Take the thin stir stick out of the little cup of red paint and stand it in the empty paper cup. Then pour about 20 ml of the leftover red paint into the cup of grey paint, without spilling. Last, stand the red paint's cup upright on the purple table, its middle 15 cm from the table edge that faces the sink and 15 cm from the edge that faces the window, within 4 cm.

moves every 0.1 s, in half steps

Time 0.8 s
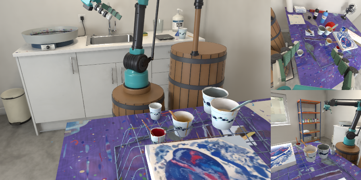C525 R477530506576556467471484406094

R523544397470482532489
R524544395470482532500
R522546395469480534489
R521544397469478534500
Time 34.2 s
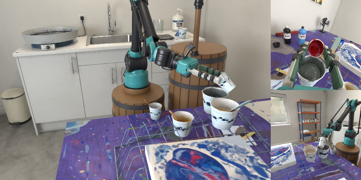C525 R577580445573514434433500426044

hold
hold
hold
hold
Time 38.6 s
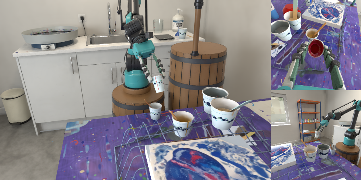C525 R519581458533562429407511466044

R394518524525522512500
R394520524525522512500
R394522524521520510500
R396526523519518509500
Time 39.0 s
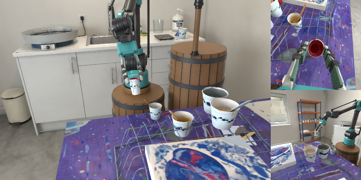C525 R493586464517576438402509484044

R398530523517516509500
R400534523515514509500
R400538523516514507500
R402540523516512507500
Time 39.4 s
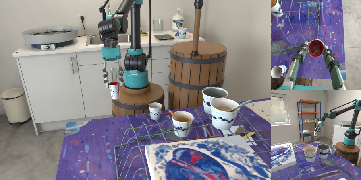C525 R472593469507584446400505496044

R406544521514512507500
R410546520512510507500
R425556517510508505500
R443568514508506505500
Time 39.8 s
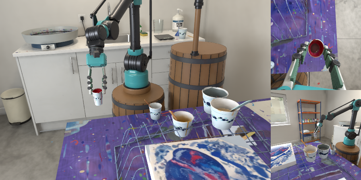C525 R453604473500588452400502503044

R461582509506504504500
R475592506
R486598503
R490598503502502500500
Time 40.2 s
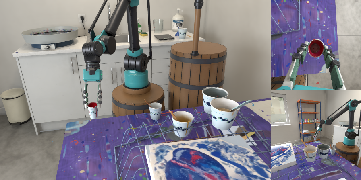C525 R447621474498589454400500505044

R492590503
R494578504
R496562504
R498548504
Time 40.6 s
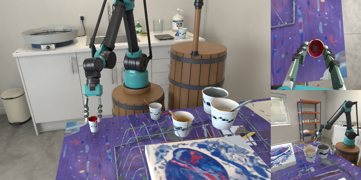C525 R445641475498589455400500506044

R500530502
R502518502
R502508502
R500502500
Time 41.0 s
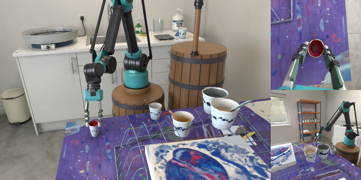C525 R445646475498589455400500506044

hold
hold
hold
hold
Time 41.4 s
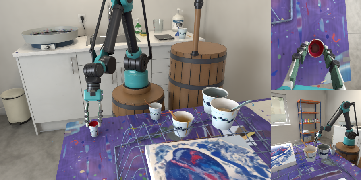C525 R445646475498589455400500506044

hold
hold
hold
hold
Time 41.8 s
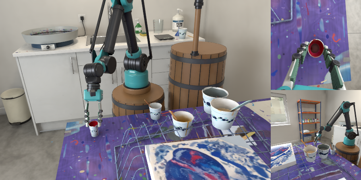C525 R445646475498589455400500506044

R502500502500500500528
hold
hold
hold
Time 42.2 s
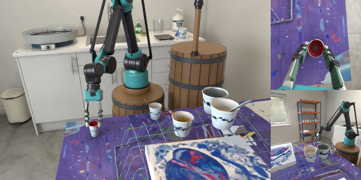C525 R445647475498589455400500506044

hold
hold
hold
R500496502
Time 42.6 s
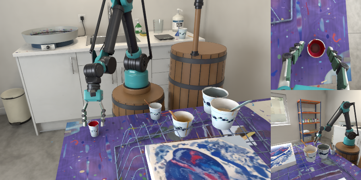C525 R445647475498589455400500506072

R500492502
R502486506
R501470512
R502448522
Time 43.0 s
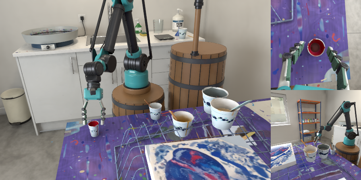C525 R445645476498589455400501506072

R502430530
R502420534
R502418534
R502422532
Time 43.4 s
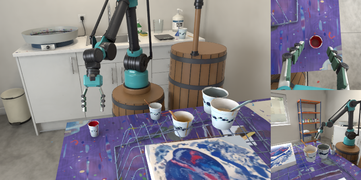C525 R445630482498590455400501506072

R502440526
R503462516
R501480508
hold
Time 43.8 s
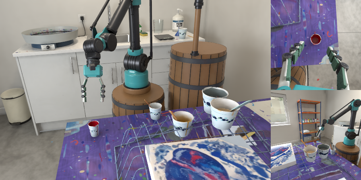C525 R446619486498589455400501506072

hold
hold
hold
hold
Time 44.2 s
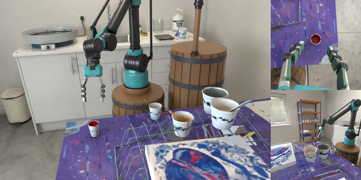C525 R446619486498589455400500506072

R500498500
hold
R502498500
R502498500
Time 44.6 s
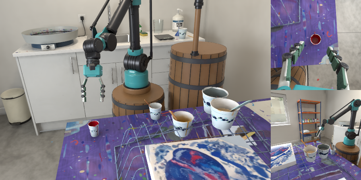C525 R446619486498589455400501506072

hold
hold
hold
hold
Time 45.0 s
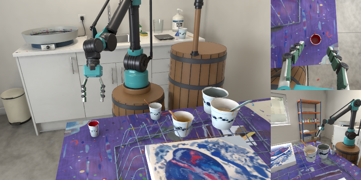C525 R446619486498589455400500506072

hold
hold
hold
hold
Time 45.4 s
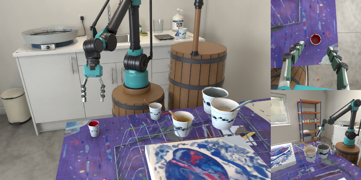C525 R446619486498589455400500506072

hold
hold
hold
hold
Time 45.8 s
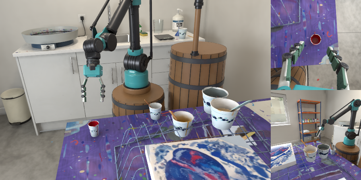C525 R446619486498589455400500506072

hold
hold
hold
hold
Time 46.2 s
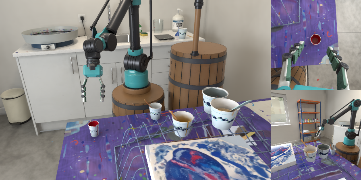C525 R446619486498589455400500506072

done
